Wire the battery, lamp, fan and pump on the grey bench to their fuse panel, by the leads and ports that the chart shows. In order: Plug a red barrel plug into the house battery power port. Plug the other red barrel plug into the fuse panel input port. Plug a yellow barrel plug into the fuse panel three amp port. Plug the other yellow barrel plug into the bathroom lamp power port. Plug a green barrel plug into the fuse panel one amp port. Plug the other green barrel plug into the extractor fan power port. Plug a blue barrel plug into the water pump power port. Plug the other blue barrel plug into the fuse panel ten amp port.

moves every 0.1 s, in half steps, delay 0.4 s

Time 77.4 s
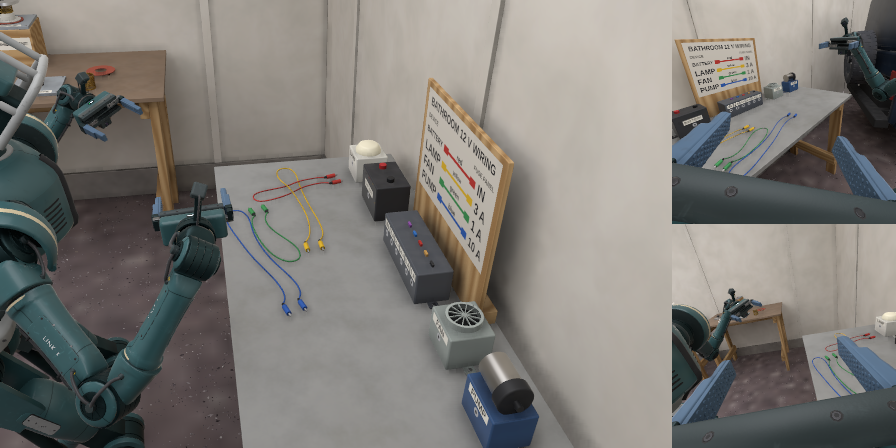C534 R433654500476508597597496524110e407710427 L366670615580506440441530425110e281721616

hold
R500494500 L500494500
R500482500e500482500 L500482500e500482500
R500464500e500464500 L500464500e500464500
R500452500e503454500 L500452500e501454501
R500448500e506452500 L500450500e502454507
R500456500e501458499 L500456500e500458503
R500462500e499462499 L500462500e499462499
R500470500e494468500 L500470500e498466493
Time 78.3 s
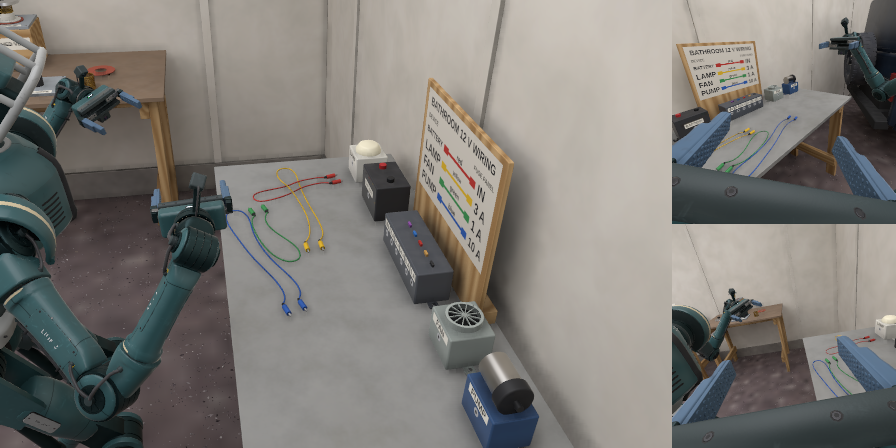C534 R433648500476508597597496524110e407706427 L366664615580506440441530425110e281717617

Re493480502 L500484500e498478490
R500498500
hold
hold
hold
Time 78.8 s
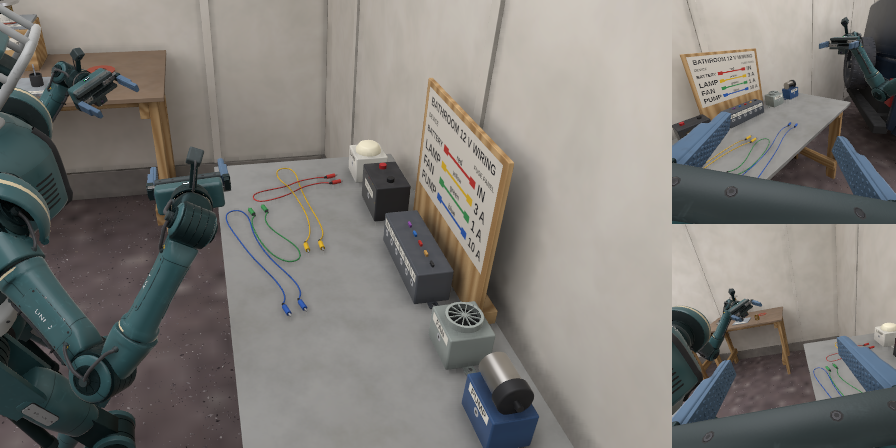C534 R433638500476508597597496524110e407694427 L366653615580506440442530425110e281706617

hold
L500500500 B505502499
B514505496
B525509493
B535513490
B545516488
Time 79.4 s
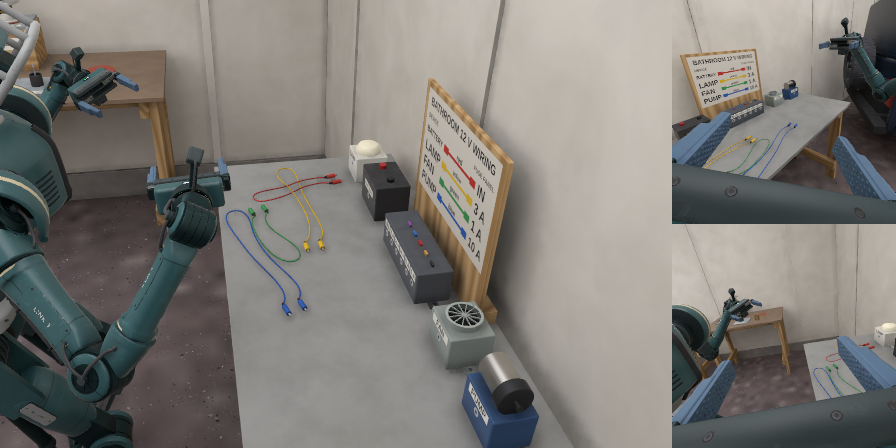C534 R433638500476508597597496524110e406694427 L366653615580506440441530425110e281705616

B552519486
B557520485
B560521484
B562522483
B561522483
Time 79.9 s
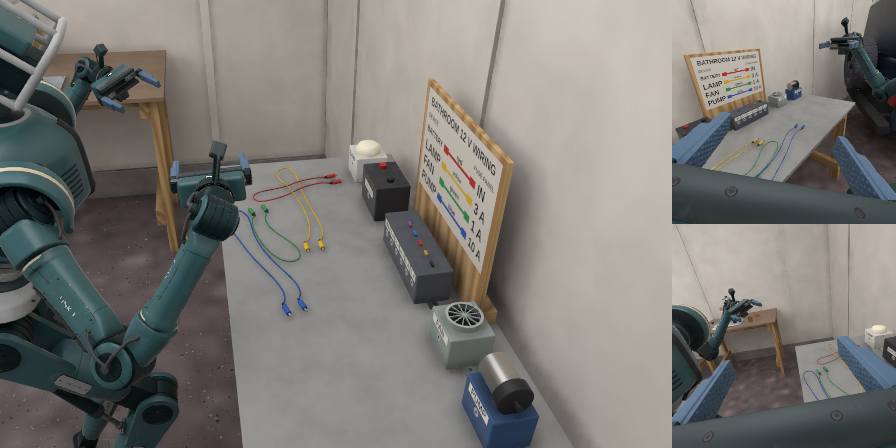C534 R445638507479508598598496521110e416694435 L381653623578506438439530426110e296705628

B559521484
B554519485
B548517487
B540515489
B531512492
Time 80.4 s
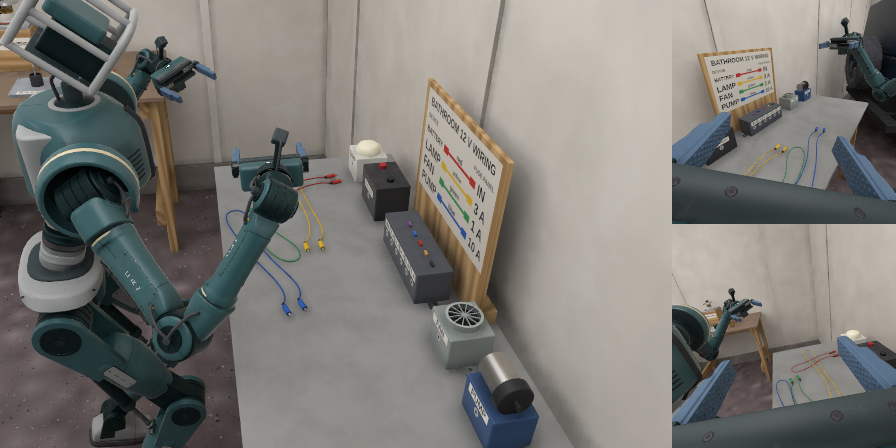C534 R471638522485508599599496515110e438694451 L415653642574506433435530430110e330705651

B520507494
B510503497
hold
hold
hold
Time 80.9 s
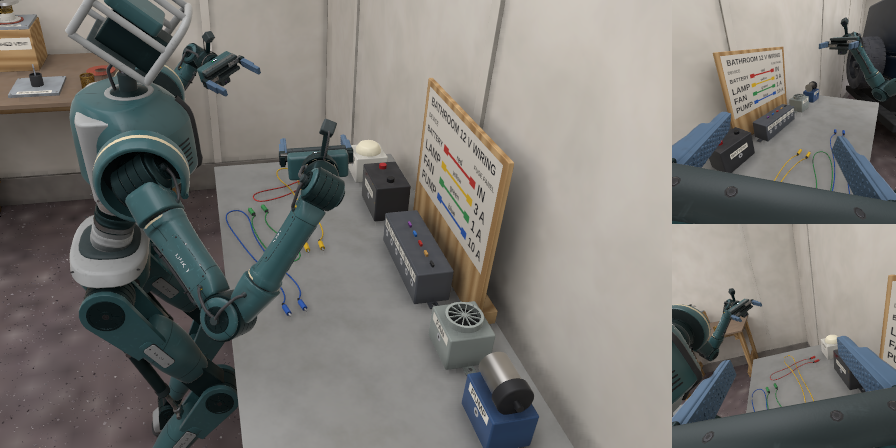C534 R492638532490508599599496511110e455694463 L441654654571506430432530433110e357705667

hold
L516510507501498501460
L533522515501494504460
L553534529504484510460
L568544539509472517460
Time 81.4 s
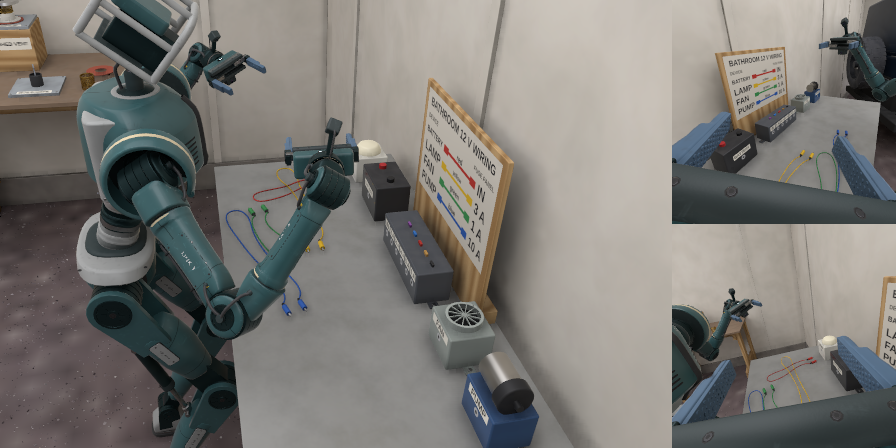C534 R493638532490508599599496510110e456694464 L443653655571506430431530434110e359705669

L578554543510462524460
L584560546510456527460
L585566541509452528463
L581570534507452532500
L572572523505452535500
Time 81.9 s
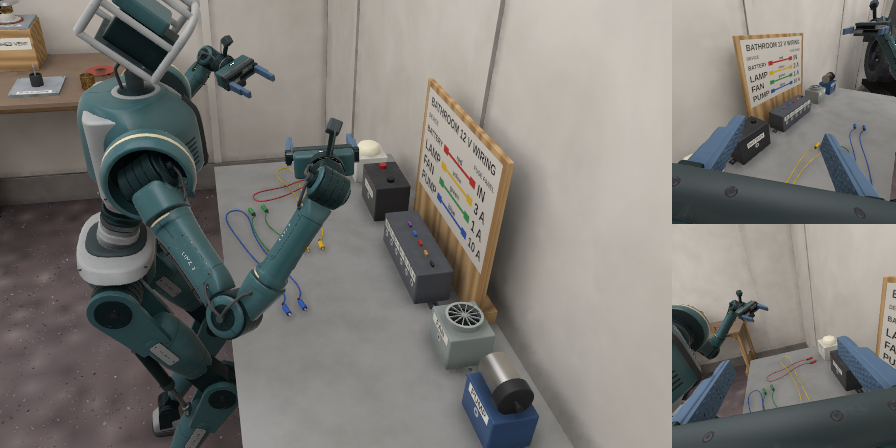C534 R494638532490508599599496510110e457694464 L454660661578514439437527427078e360703671

L565570513502452535500
L552564504499458530500
L542556497497462525500
L534552494496466524500
L524546495496470521500e560454528
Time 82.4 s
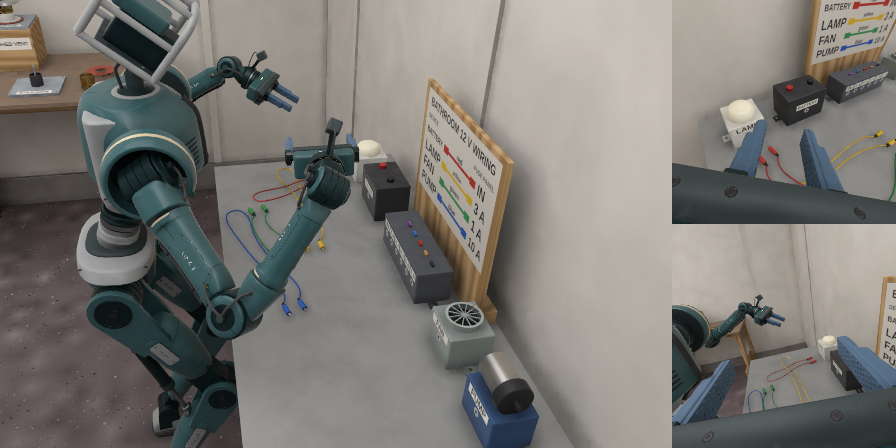C534 R494638532490508599599496510110e457694464 L476679671587543476465519408033e360689683

L517540497496474518500e558514504
L517536494496476518500e563560486
L522544488493474521500e575566478
L528560483489464526500e593568468
L531570480485458530500
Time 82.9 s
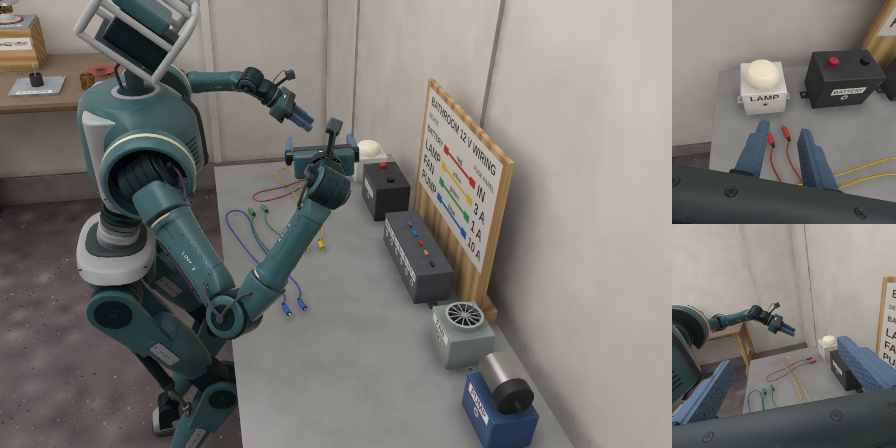C534 R494638532490508599599496510110e457694464 L487694671577563503495512401032e374672695

L531574477483458531500
L528568483483462528500
L525560488485470521500
L521550495489478514500
L517540500
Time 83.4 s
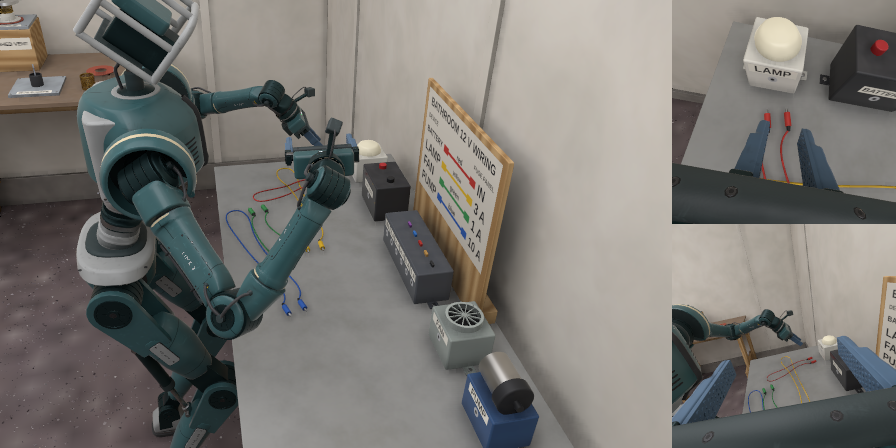C534 R494638532490508599599496510110e457694464 L493709667558579518522505403032e396689688

L513526501499498501500
L506512503
L501502501500500500500
hold
hold
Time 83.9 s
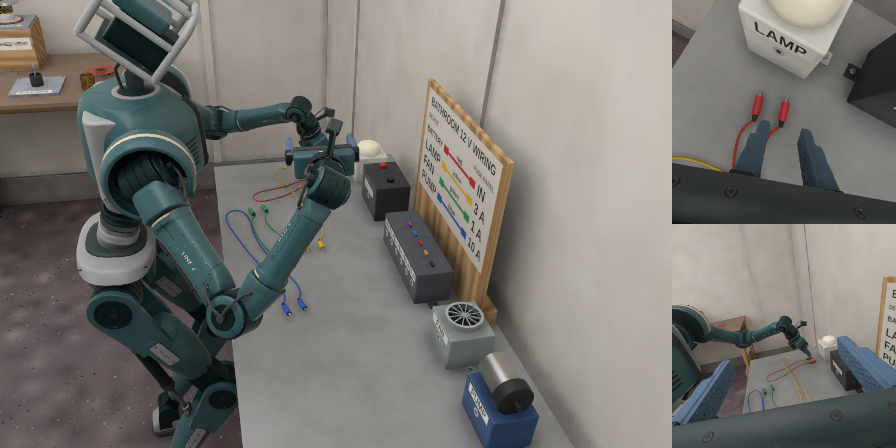C534 R494638532490508599599496510110e457694464 L500724664539590520545500411032e411697678

L507522504
L514544508
L517552511497502500500
L519546510
L513536507
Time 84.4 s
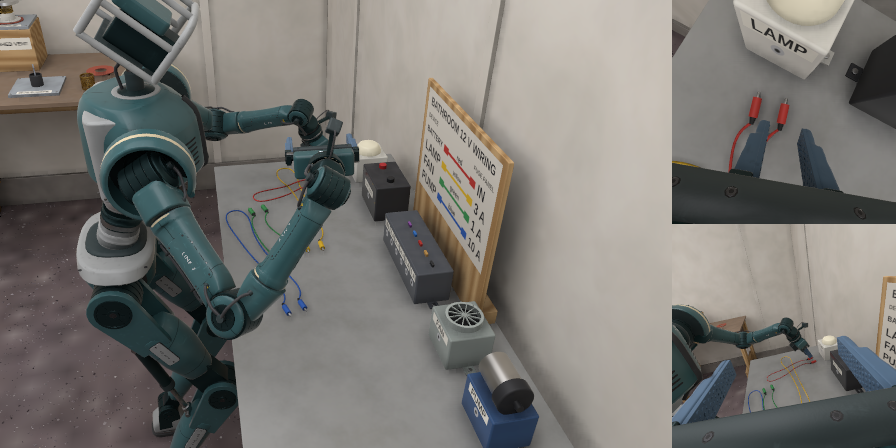C534 R494638532490508599599496510110e457694464 L501726665539590520545500411032e411698678

L510526504
L506514503
hold
hold
L500498500501500499468
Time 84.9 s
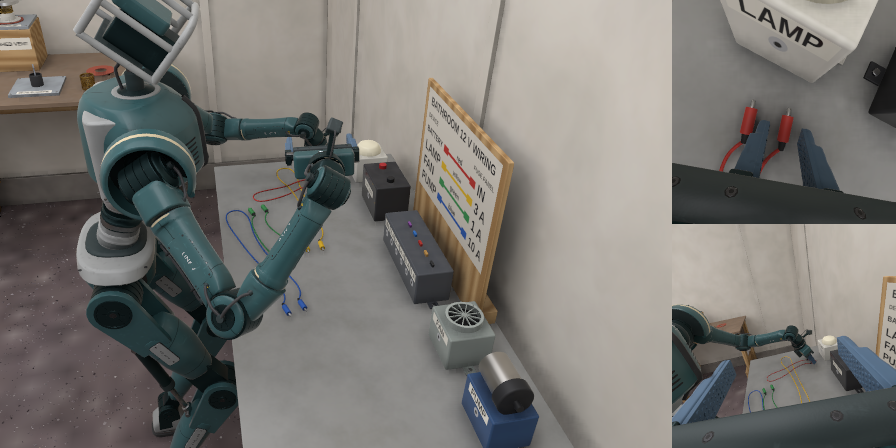C534 R494638532490508599599496510110e457694464 L505738667538590518544499410032e411700675

hold
L500500500500500500500
hold
hold
hold
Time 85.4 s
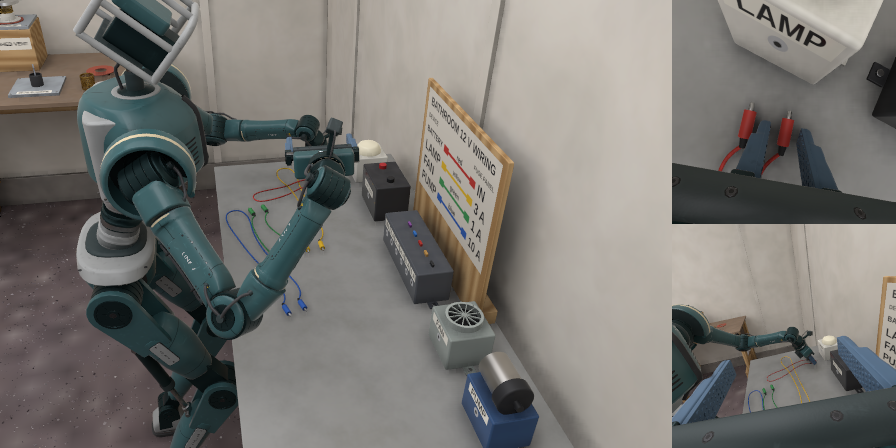C534 R494638532490508599599496510110e457694464 L505739667539590519544500410025e411701675

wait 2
L500480492500502500500
L503458480500506500500
L508448457500510500500
L512448433500514500500
L515456416500514500500
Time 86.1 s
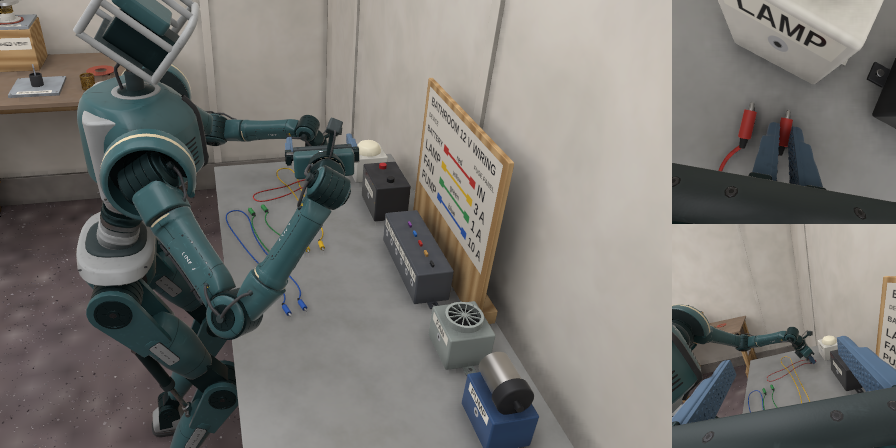C534 R494638532490508599599496510110e457694464 L505738667539590519544500410011e411701675

L517468411500514500500e548506463
L523480408500516500500e549506458
L526488408500516500500e551490468
L533502420499514501500e548486471
L536516437499512501500
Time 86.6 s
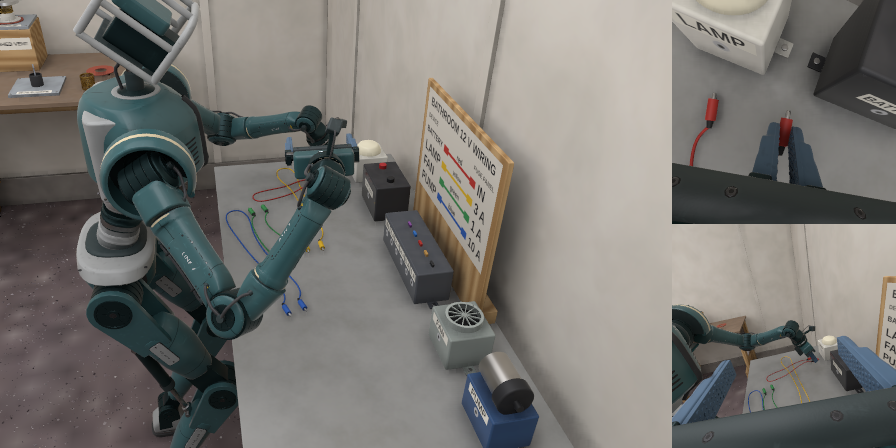C534 R494638532490508599599496510110e457694464 L508726651541590515534500406011e418699673

L533524463
L527524487
L516514498
hold
L501500501
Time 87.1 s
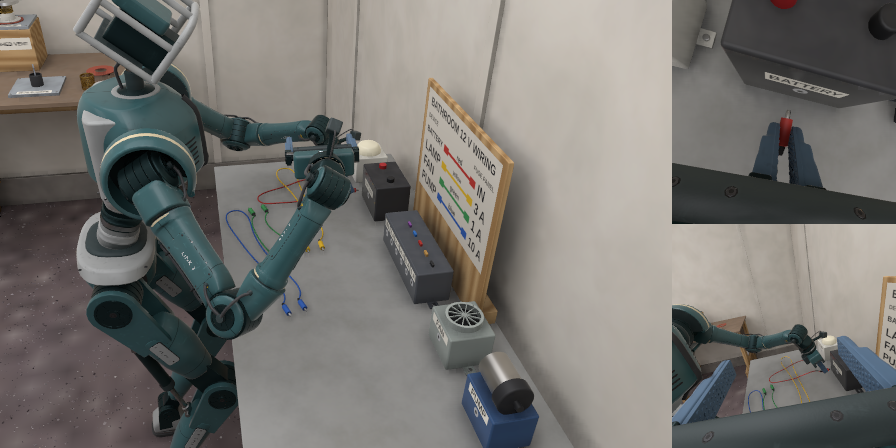C534 R494638532490508599599496510110e457694464 L517726631541591509522500402011e431698663

hold
hold
L503502503
L507504501
L510504501
L510504501
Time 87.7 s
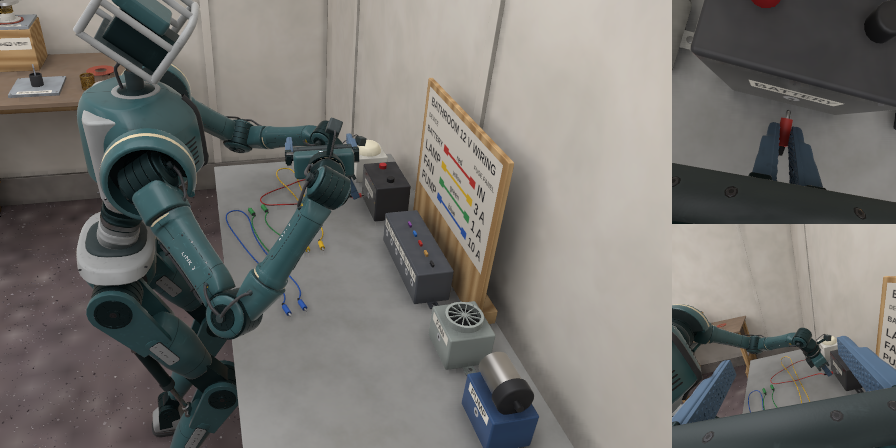C534 R494638532490508599599496510110e457694464 L520728630542590509522500402011e433699661

L511502503
L511500503
L511498503
L511498500
L514500503
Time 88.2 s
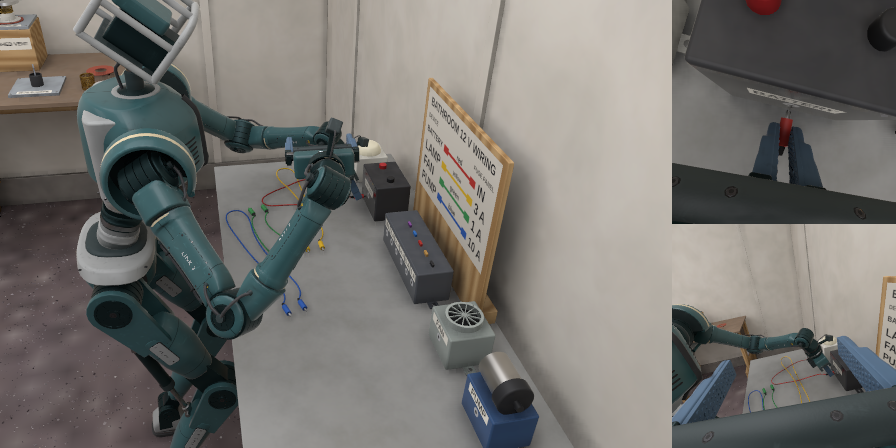C534 R494638532490508599599496510110e457694464 L522729631542590509522500402011e434698660

L516502504
L516502504500500497500
L518502504
L518502504
hold
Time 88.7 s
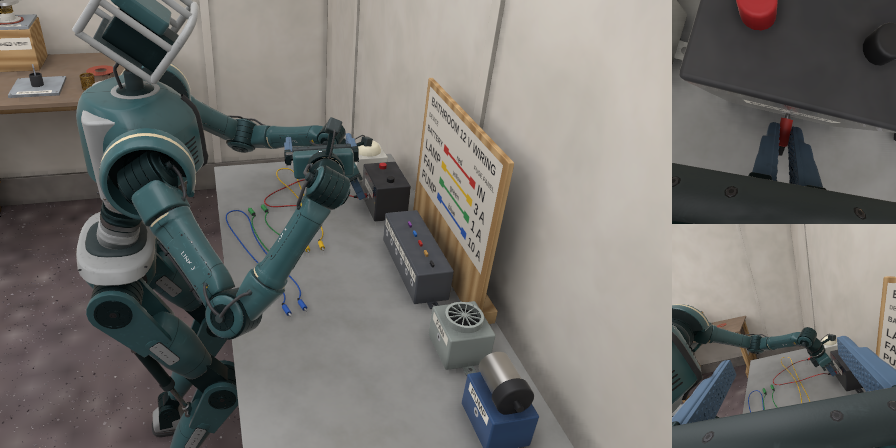C534 R493638532490508599599496510110e457694464 L524729631541591509522500402011e436697659

hold
hold
L501502501
L497502500
L494502500
hold
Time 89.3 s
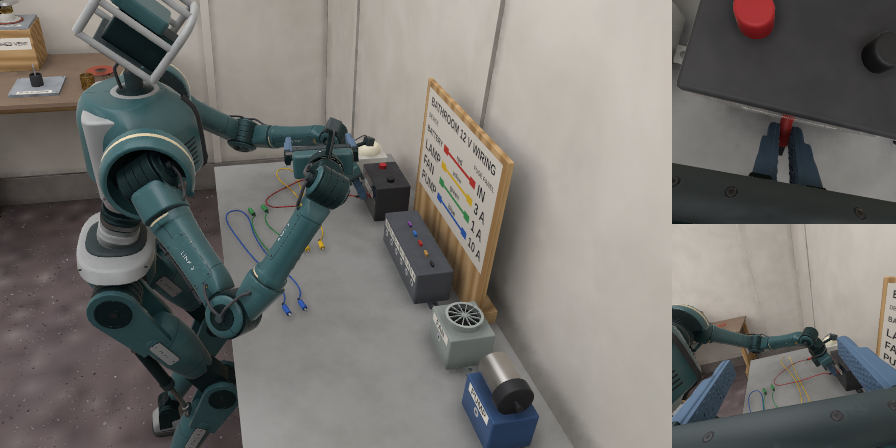C534 R493638532490508599599496510110e456694464 L525729631541591509522500402011e437697658

hold
L500500500500500500500
hold
hold
hold
L499500501500500500513
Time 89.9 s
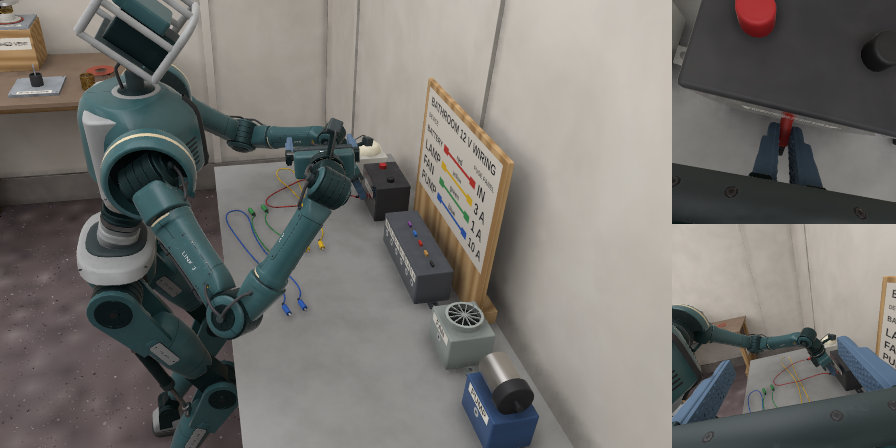C534 R494638532490508599599496510110e457694464 L525729631543590509522500402011e436697659

hold
hold
hold
hold
hold
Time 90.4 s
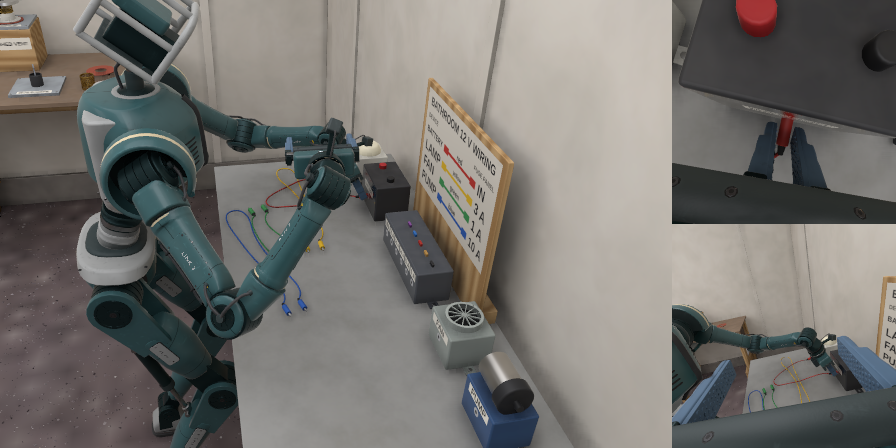C534 R494638532490508599599496510110e457694464 L525729632543590509522500402021e436697659

L487478496501500501508
L473456499
L461438517500494500500
L454436539499490501500e482470550
L444450560500488503500e467470563
L440470576501486501500e450482563
L439492583501486501500
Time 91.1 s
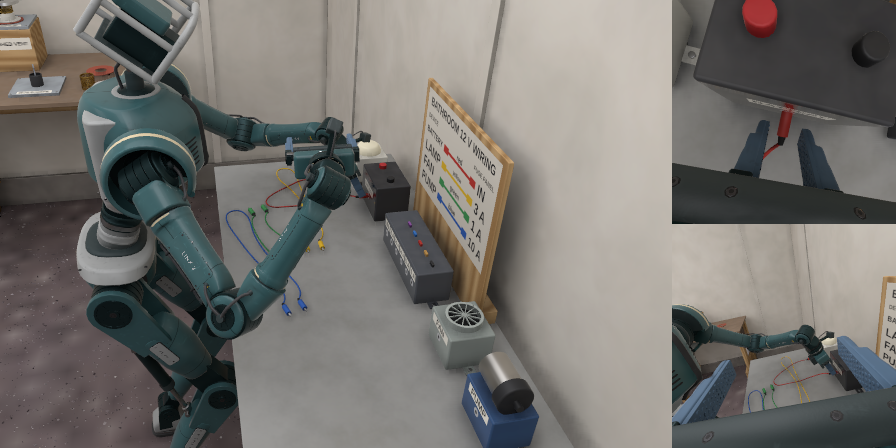C534 R494638532490508599599496510110e457694464 L522724631543590510522500402032e435696661

L440502587500486500500
L445514588500486500500
L449522587501486501500
L460532578501488501500
L471538567500490500500
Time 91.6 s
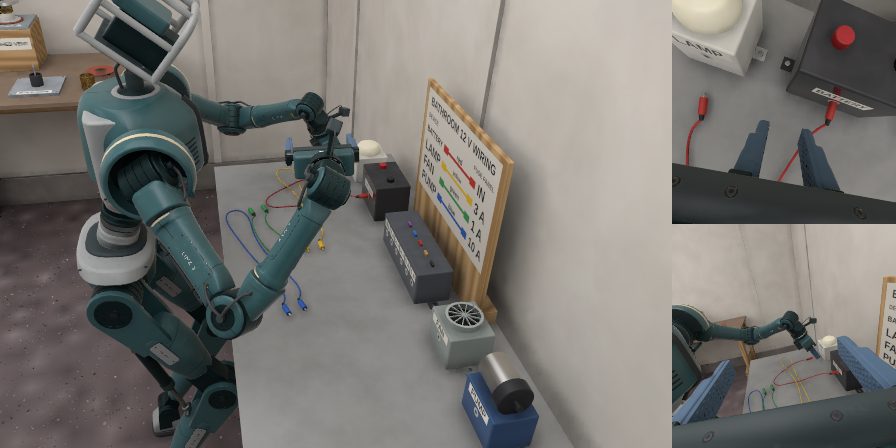C534 R494638532490508599599496510110e457694464 L507714647541590515533500406032e424691675

L486540548500492500500
L498534528
L502520513
L501506504
hold
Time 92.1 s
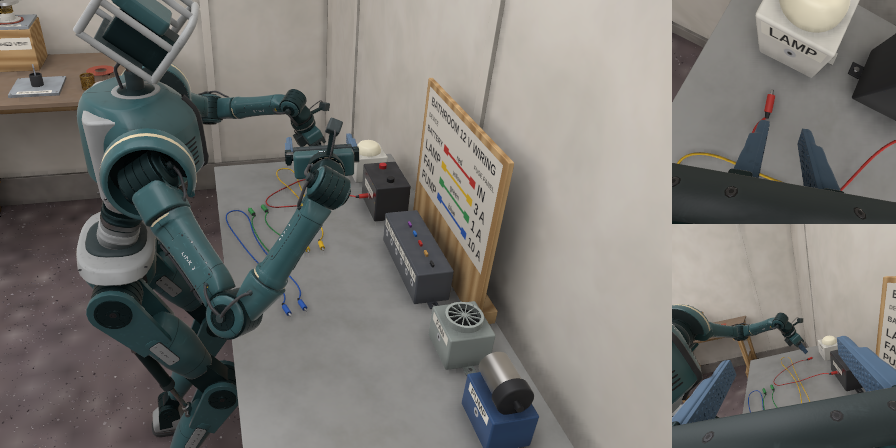C534 R494638532490508599599496510110e457694464 L495720669539590519544500410032e405688686

hold
hold
hold
L501500499
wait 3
L511522508
